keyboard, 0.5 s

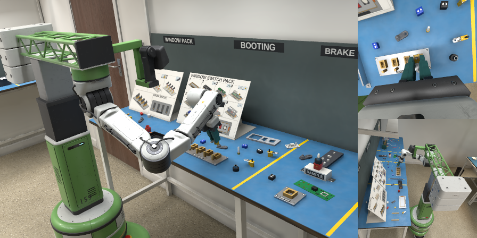R 96 629 1320, 27 94 23, 65 0 -76, 15. Base. Camera 1581, -4 37 93, 100 10 0

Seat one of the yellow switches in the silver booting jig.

> f7 x15
